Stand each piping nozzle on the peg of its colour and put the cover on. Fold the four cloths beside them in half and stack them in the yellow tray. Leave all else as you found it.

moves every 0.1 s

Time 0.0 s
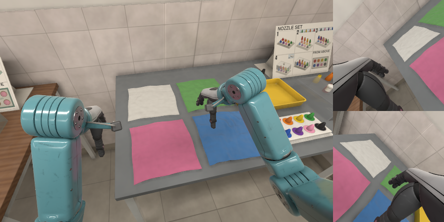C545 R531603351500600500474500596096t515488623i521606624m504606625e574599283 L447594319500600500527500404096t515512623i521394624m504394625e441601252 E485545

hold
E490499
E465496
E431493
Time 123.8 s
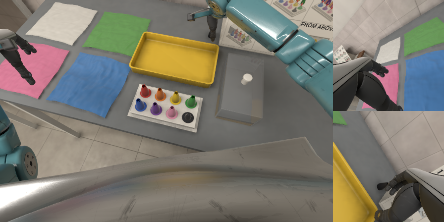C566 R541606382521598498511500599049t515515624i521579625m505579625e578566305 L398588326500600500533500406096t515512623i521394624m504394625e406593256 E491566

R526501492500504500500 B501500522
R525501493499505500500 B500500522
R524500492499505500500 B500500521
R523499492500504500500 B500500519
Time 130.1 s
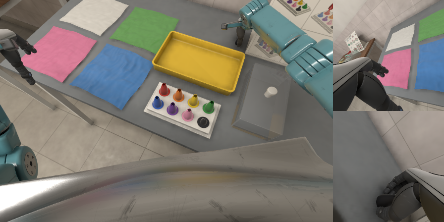C566 R577629397520598495526500597033t515522624i521569625m505571625e577566306 L398588326500600500533500406096t515512623i521394624m504394625e406593255 E491566

Ri500495500m500496500
Rt500504500i500495500m500496500
Rt500504500i500494500m499496500
Rt500499500i500499500m499496500
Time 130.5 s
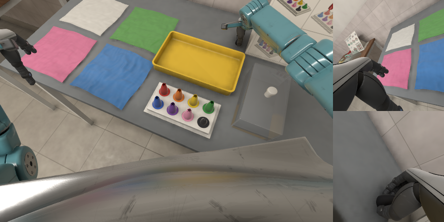C566 R577629397520598495526500597025t515525625i522565626m504566625e577566306 L398588326500600500533500406096t515512623i521394624m504394625e406593255 E491566

Rm500496500
Rm500495500
hold
Rm500498500
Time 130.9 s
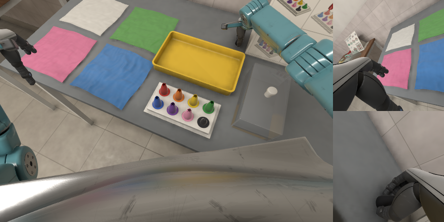C566 R577629397520598495526500597026t515523625i521565626m504561625e577566306 L398588326500600500533500406096t515512623i521394624m504394625e406593255 E491566

Rt500506499i499496499m500500499
Rt500507499
hold
Ri500496499m500498500
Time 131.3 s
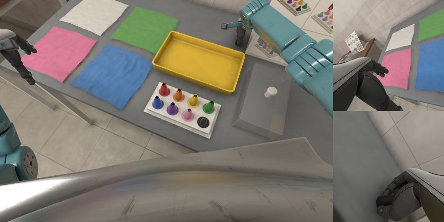C566 R577629397520598495526500597024t515525624i521564625m504563625e577566306 L398588326500600500533500406096t515512623i521394624m504394625e406593255 E491566

Rt500506499i500495499
Rt500507499
hold
hold
R500499500
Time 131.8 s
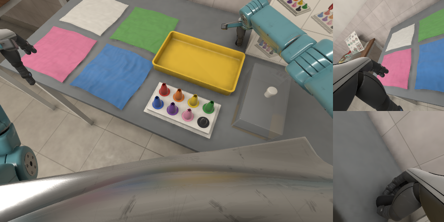C566 R577629397520598495526500597023t515525624i521564626m504562625e577566306 L398588326500600500533500406096t515512623i521394624m504394625e406593255 E491566

R499490499
R498480499
R497469498
R494462496e516488499
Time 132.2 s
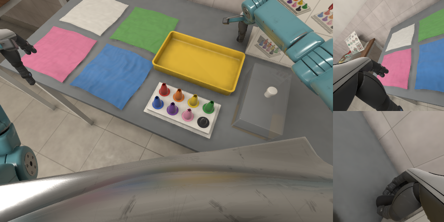C566 R576621396520598495526500597023t515525624i521564626m504562625e581565305 L398588326500600500533500406096t515512623i521394624m504394625e406593255 E491566

R491461490500498500500
R487467481500496500500t501508498i500495498
R483478472499495500500i500494498m500497498
R480488466499493500500t501509498
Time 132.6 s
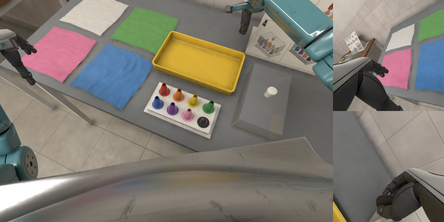C566 R571607389520598496521499598023t515525624i521564625m504562625e590563302 L398588326500600500533500406096t515512623i521394624m504394625e406593255 E491566

R479494463499492500500
R479496462499492500500
R479497461499492500500
R478497461500491500500
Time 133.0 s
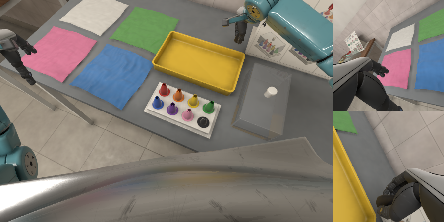C566 R562605373521598498509500600023t515525624i521564625m504562625e598565295 L398588326500600500533500406096t515512623i521394624m504394625e406593255 E491566

R479497462500491500500
R479498462499490501500e514499488
R479499461499490501500e513498489
R480499461499490500500
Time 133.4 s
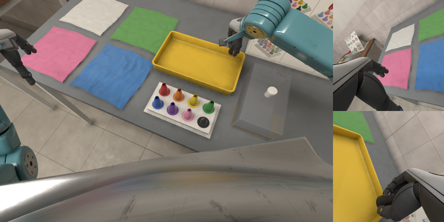C566 R554603359521598502497499600023t515525624i521564625m504562625e604565289 L398588326500600500533500406096t515512623i521394624m504394625e406593255 E491566

R482499465499491500500
R485500470499492500500
R489500478499494500500
R492500484499496500500
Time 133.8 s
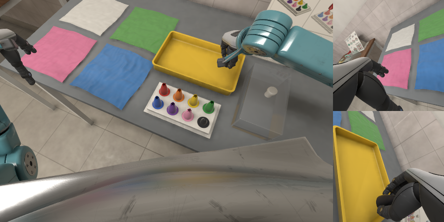C566 R547603344521598504483500599023t515525624i521564625m504562625e606565286 L398588326500600500533500406096t515512623i521394624m504394625e406593256 E491566

R495500492
R498500498500499500500
hold
hold
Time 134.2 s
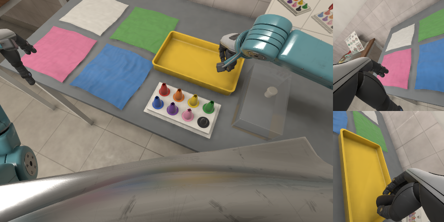C566 R545603341521598504481500598023t515525624i521564625m504562625e607566286 L398588326500600500533500406096t515512623i521394624m504394625e406593255 E491566

hold
R499499501 B500500499
R497499502500499500500 B499500497
R495500503 B499501495
R494500503500498500500 B499501493
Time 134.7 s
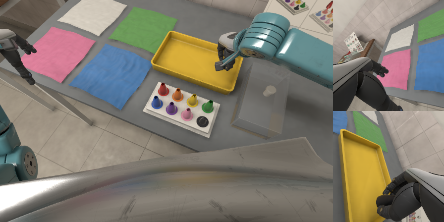C566 R544603342521598504480500598023t515525624i521564625m504562625e605566287 L398588326500600500533500406096t515512623i521394624m504394625e405593255 E491566

R493500505500498500500 B499501491
R491501506500498500500 B498501489
R489500507500497501500 B497501487
R488499507500497500500 B497501485
